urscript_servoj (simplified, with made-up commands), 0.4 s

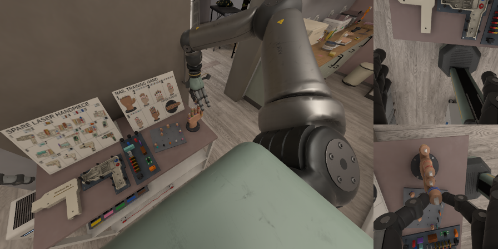R joints 120 43 -141 85 -72 30 -56, 533 -401 248, -18 0 -98, -98 1 18, 14, tips 0 -17 145, 23 84 143, 0 15 146, -23 87 141. L joints -17 134 23 124 -64 34 -123, 427 339 391, 0 0 -100, 0 -100 0, 126, tips 0 76 145, 23 -74 147, 0 -74 147, -23 -74 147. Torso joints 817. Base. Head -35 53. Camera 116 -43 746, 49 -34 -80, -57 -82 0
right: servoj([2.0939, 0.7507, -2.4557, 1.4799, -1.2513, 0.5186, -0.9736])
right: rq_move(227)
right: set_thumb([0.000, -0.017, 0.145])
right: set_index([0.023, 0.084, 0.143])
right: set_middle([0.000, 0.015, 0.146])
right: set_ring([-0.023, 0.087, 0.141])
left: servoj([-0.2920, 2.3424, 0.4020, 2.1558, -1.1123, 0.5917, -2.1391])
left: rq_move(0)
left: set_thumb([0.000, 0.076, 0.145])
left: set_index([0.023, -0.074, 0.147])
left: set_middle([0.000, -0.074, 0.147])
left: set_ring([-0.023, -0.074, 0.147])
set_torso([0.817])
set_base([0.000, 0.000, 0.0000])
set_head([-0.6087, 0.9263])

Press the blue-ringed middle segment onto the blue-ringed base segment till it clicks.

right: servoj([2.0696, 0.7675, -2.4332, 1.4887, -1.2414, 0.4873, -0.9647])
right: rq_move(254)
right: set_thumb([0.000, -0.009, 0.141])
right: set_index([0.023, 0.089, 0.140])
right: set_middle([0.000, 0.003, 0.141])
left: servoj([-0.2943, 2.3422, 0.4020, 2.1567, -1.1108, 0.5893, -2.1376])
set_torso([0.818])
set_base([0.000, 0.000, -0.0001])
